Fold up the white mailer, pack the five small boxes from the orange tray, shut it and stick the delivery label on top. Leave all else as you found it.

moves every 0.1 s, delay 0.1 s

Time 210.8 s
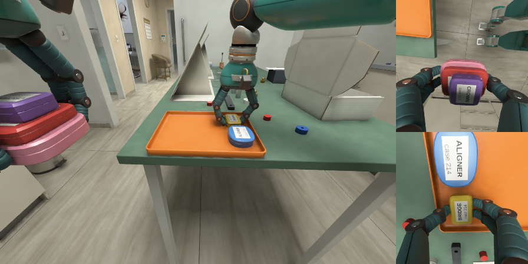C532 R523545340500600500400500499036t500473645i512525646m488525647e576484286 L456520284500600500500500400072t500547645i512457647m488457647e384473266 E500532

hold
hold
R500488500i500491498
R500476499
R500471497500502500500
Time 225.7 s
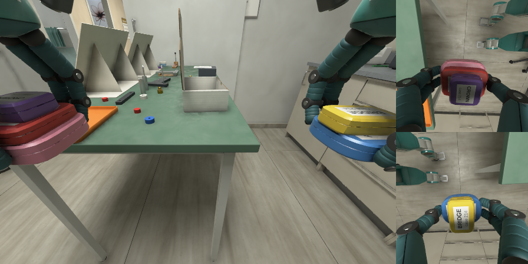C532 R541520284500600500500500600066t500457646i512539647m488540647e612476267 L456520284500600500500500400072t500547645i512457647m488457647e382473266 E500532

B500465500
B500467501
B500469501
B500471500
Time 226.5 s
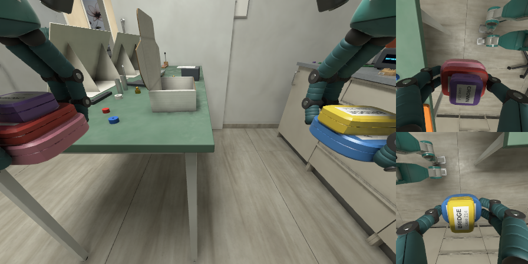C532 R541520284500600500500500600066t500457646i512539647m488540647e612476267 L456520284500600500500500400072t500547645i512457647m488457647e383473266 E500532

B500484500
B500487500
B500491500
B500494500
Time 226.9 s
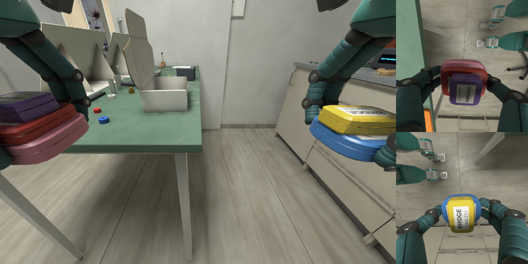C532 R541520284500600500500500600066t500457646i512539647m488540647e614476267 L456520284500600500500500400072t500547645i512457647m488457647e384473266 E500532

B500496500
hold
B500499502
B500497505
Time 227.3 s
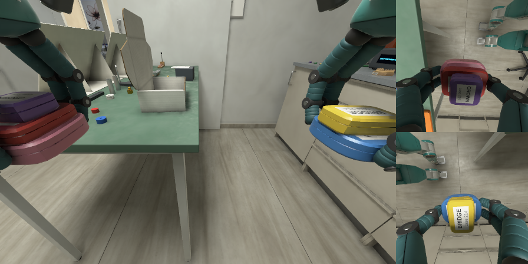C532 R541520284500600500500500600066t500457646i512539647m488540647e614476267 L456520284500600500500500400072t500547645i512457647m488457647e384473266 E500532

B500494508
B500492509
B500490511
B500488514
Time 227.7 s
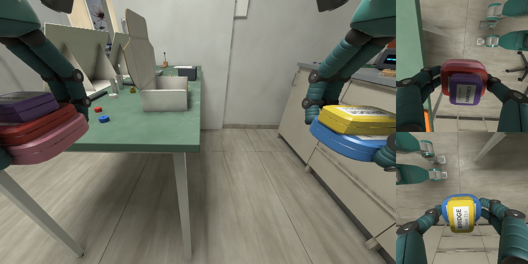C532 R541520284500600500500500600066t500457646i512539647m488540647e613476267 L456520284500600500500500400072t500547645i512457647m488457647e384473267 E500532

B500486517
B500485519
B501483520
B501481523
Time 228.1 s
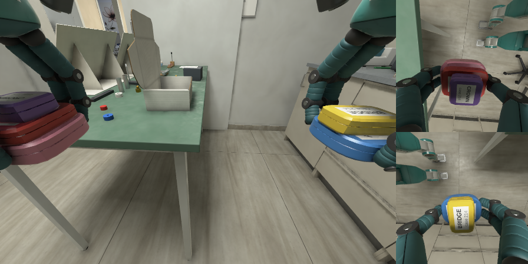C532 R541520284500600500500500600066t500457646i512539647m488540647e613476266 L456520284500600500500500400072t500547645i512457647m488457647e384473267 E500532

B500480525
B500478527
B501476529
B501475531
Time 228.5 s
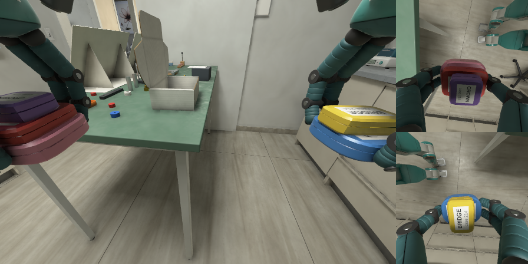C532 R541520284500600500500500600066t500457646i512539647m488540647e613476266 L456520284500600500500500400072t500547645i512457647m488457647e384473268 E500532

B501474532
B501472534
B501470536
B501469538
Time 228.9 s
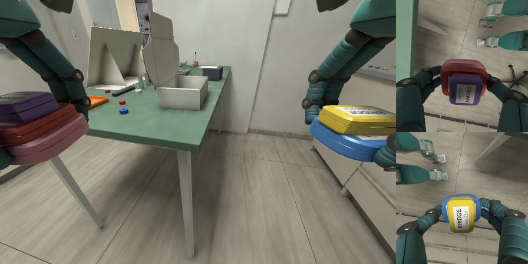C532 R541520284500600500500500600066t500457646i512539647m488540647e613476266 L456520284500600500500500400072t500547645i512457647m488457647e384473268 E500532

B501468540
B501467541
B501466542
B501465543
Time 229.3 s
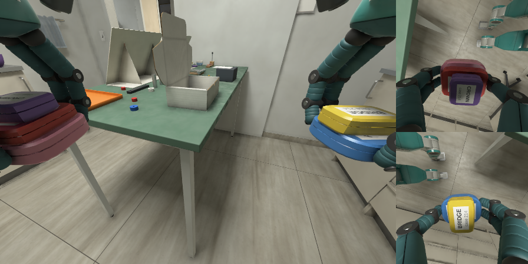C532 R541520284500600500500500600066t500457646i512539647m488540647e613476266 L456520284500600500500500400072t500547645i512457647m488457647e384473268 E500532

B502463544
B502463545
B502462546
B501462547
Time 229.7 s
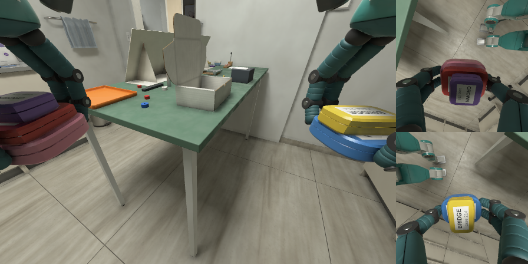C532 R541520284500600500500500600066t500457646i512539647m488540647e613476265 L456520284500600500500500400072t500547645i512457647m488457647e383473268 E500532

B501461548
B502461548
B502460548
B502460549
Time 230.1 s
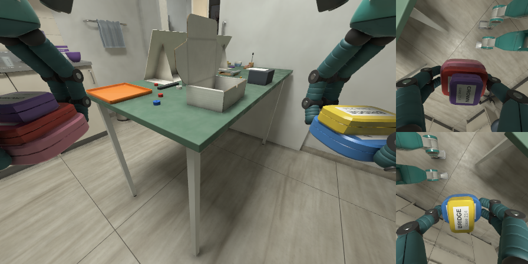C532 R541520284500600500500500600066t500457646i512539647m488540647e614476268 L456520284500600500500500400072t500547645i512457647m488457647e384473266 E500532

B502460550
B502460549
B502459549
B502460549
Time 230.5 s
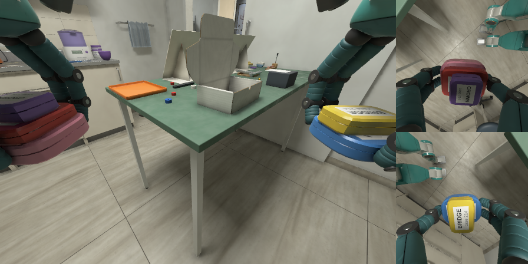C532 R541520284500600500500500600066t500457646i512539647m488540647e613476265 L456520284500600500500500400072t500547645i512457647m488457647e383473268 E500532

B501460549
B501460548
B502461548
B502461548
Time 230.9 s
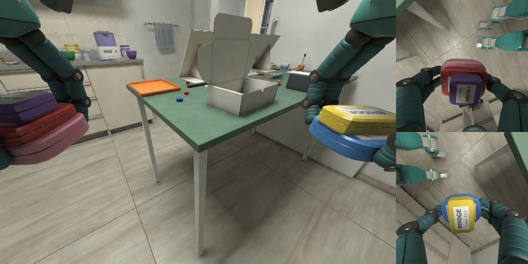C532 R541520284500600500500500600066t500457646i512539647m488540647e613476265 L456520284500600500500500400072t500547645i512457647m488457647e383473269 E500532

B502462547
B502462546
B501463545
B501464544
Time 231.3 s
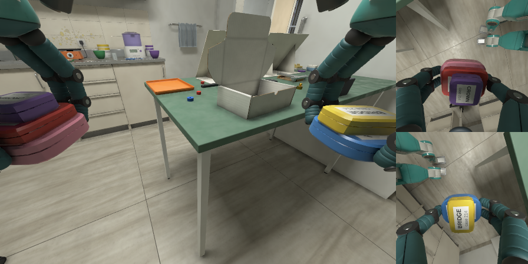C532 R541520284500600500500500600066t500457646i512539647m488540647e613476265 L456520284500600500500500400072t500547645i512457647m488457647e383473268 E500532

B501465543
B501466542
B501467541
B502468539
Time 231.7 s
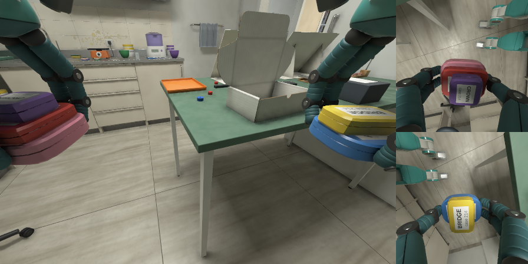C532 R541520284500600500500500600066t500457646i512539647m488540647e614476267 L456520284500600500500500400072t500547645i512457647m488457647e384473266 E500532

B502469537
B501471536
B500472534
B500473533
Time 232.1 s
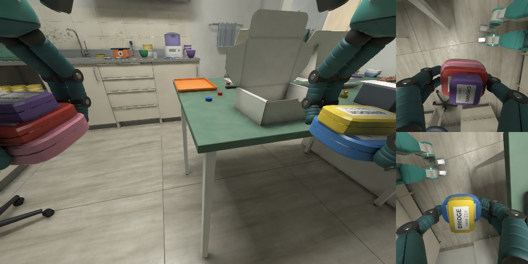C532 R541520284500600500500500600066t500457646i512539647m488540647e614476267 L456520284500600500500500400072t500547645i512457647m488457647e384473266 E500532

B501475531
B501477529
B501478526
B500480524
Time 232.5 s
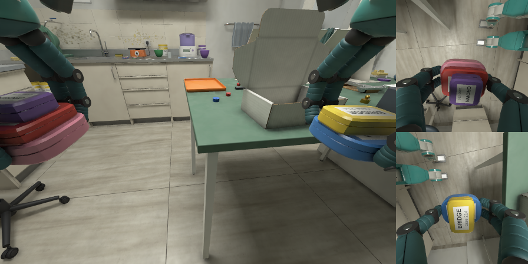C532 R541520284500600500500500600066t500457646i512539647m488540647e613476266 L456520284500600500500500400072t500547645i512457647m488457647e384473267 E500532

B500482523
B500483521
B500485518
B500487516
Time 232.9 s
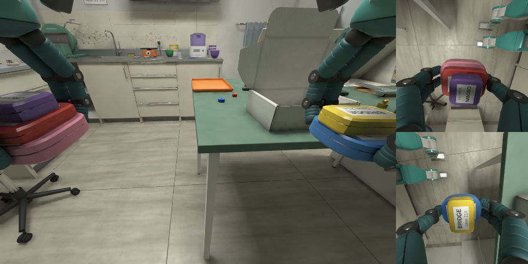C532 R541520284500600500500500600066t500457646i512539647m488540647e614476267 L456520284500600500500500400072t500547645i512457647m488457647e384473266 E500532

B501489514
B501490511
B500492509
B500495507
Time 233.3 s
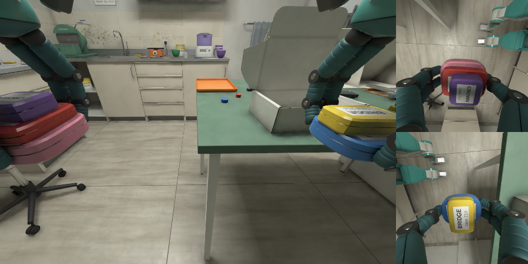C532 R541520284500600500500500600066t500457646i512539647m488540647e614476267 L456520284500600500500500400072t500547645i512457647m488457647e384473266 E500532

B500497504
hold
B500497500
B500493500
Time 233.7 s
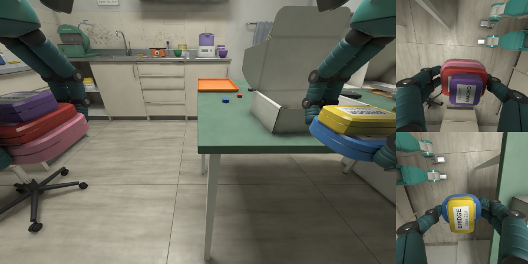C532 R541520284500600500500500600066t500457646i512539647m488540647e614476267 L456520284500600500500500400072t500547645i512457647m488457647e384473266 E500532

B500487500
B500481500
B500476500
B500473500
